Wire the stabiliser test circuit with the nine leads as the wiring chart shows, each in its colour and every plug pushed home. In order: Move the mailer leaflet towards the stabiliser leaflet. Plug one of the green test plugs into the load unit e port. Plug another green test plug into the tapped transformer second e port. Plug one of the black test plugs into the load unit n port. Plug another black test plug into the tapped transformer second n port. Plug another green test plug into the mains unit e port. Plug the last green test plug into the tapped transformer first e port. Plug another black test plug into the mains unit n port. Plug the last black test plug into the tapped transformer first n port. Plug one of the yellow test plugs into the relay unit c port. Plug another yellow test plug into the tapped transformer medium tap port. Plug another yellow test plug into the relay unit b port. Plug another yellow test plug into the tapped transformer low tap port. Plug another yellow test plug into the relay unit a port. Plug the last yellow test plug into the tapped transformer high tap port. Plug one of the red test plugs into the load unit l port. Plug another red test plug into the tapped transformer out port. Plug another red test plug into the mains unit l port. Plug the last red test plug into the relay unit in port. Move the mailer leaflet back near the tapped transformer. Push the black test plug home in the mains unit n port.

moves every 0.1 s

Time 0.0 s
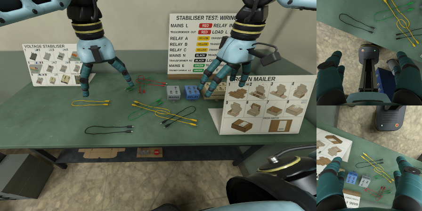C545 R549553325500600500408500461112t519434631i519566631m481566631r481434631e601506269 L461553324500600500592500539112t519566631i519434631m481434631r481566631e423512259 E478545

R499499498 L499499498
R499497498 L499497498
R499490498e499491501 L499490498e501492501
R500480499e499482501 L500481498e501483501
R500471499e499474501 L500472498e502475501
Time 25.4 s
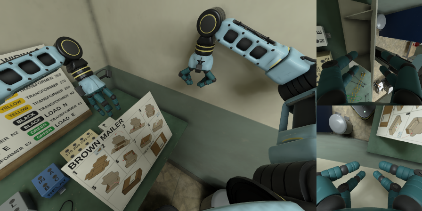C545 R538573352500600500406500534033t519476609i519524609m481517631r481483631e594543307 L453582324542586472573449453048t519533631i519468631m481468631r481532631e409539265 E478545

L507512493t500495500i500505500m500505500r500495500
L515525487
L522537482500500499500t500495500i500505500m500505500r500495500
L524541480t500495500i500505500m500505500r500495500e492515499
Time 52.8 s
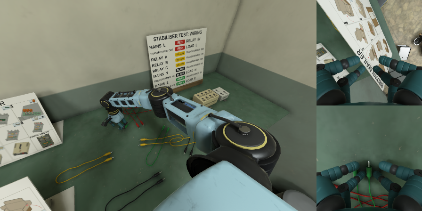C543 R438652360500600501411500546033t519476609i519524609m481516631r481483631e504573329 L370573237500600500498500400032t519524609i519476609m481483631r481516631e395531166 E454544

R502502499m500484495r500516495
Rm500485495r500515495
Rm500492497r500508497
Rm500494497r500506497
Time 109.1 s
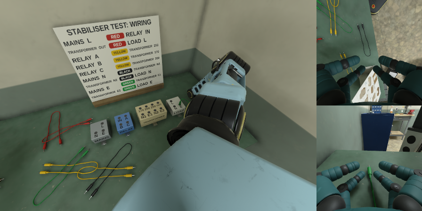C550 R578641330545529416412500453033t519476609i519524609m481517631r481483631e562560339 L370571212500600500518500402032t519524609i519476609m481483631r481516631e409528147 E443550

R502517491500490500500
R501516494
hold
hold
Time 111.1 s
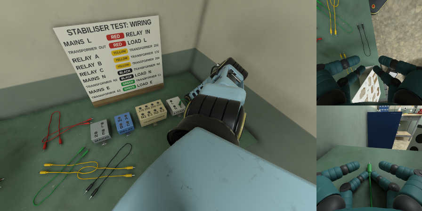C550 R579647328553528420416500445033t519476609i519524609m481510629r481491630e563564338 L370571212500600500518500402032t519524609i519476609m481483631r481516631e409528148 E443550

hold
hold
Rr500506498
Rr500509496
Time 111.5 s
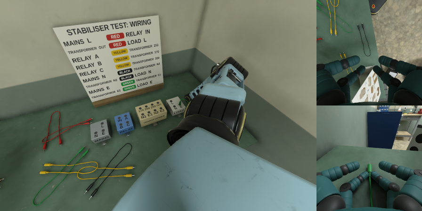C550 R579647328553529420416500445033t519476609i519524609m481511629r481491630e563564338 L370571212500600500518500402032t519524609i519476609m481483631r481516631e409528147 E443550

R500499499r500511495
Rr500511495
Rm500495498
Rm500488495r500511493
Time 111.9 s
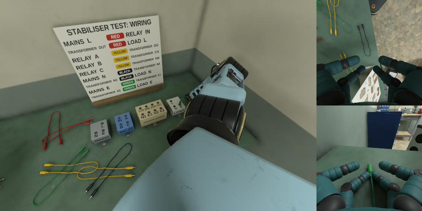C550 R579647328553529420416500445033t519476609i519524609m481513630r481494629e563564338 L370571212500600500518500402032t519524609i519476609m481483631r481516631e409528147 E443550

Rm500483492r500513492
hold
hold
Rm500485493r500513493
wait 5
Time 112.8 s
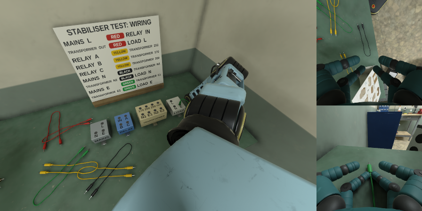C550 R579647328553529420416500445033t519476609i519524609m481511630r481494628e563564338 L370571212500600500518500402032t519524609i519476609m481483631r481516631e409528147 E443550

R501488499503499502500
R501474499506497505500
R500454498511495509500
R498438497515493513500
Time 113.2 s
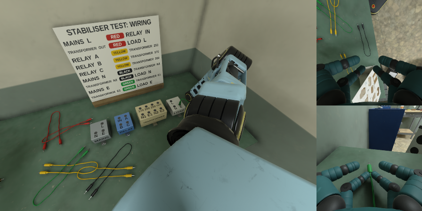C550 R579641328554535423418499443033t519476609i519524609m481511630r481494628e561552340 L370570212500600500518500402032t519524609i519476609m481483631r481516631e409528147 E443550

R493427497520492517500
R488424498524492521500
R478435500527491525500
R468451504528491529500
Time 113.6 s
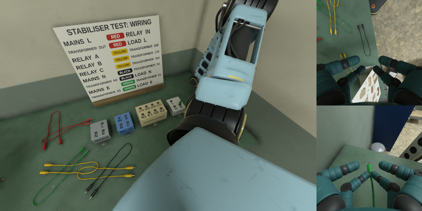C550 R576620329550563441425498434033t519476609i519524609m481511630r481494628e551514333 L370571212500600500518500402032t519524609i519476609m481483631r481516631e409528147 E443550

R457471508528490532500e525443427
R449486513528489533500e546471429
R444497517527489535500e563498434
R441502520525490536500e573522440
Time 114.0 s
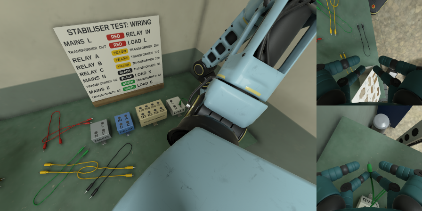C550 R560613334529591469435495424033t519476609i519524609m481511630r481494628e561499312 L370570212500600500518500402032t519524609i519476609m481483631r481516631e409528148 E443550

R438505522524490537500e568536451
R435505523522490537500e554539466
R431505524520491534500e537537486
R428504526517492531500e524533504
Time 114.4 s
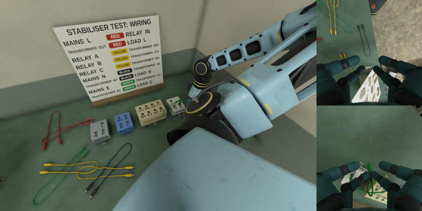C550 R542615340498600491445491417033t519476609i519524609m481511630r481494628e579510300 L370570212500600500518500402032t519524609i519476609m481483631r481516631e408528148 E443550

R425504527513494525500
R426504527510495519500
R435508523506497513500
R449512518504498509500
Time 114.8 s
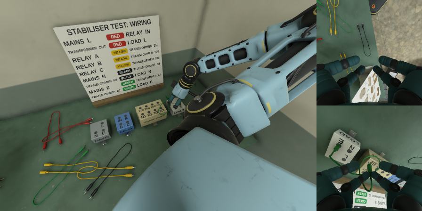C550 R516617349472596504454490412033t519476609i519524609m481511630r481494628e581518310 L370570212500600500518500402032t519524609i519476609m481483631r481516631e409528148 E443550

R467511510
hold
hold
hold
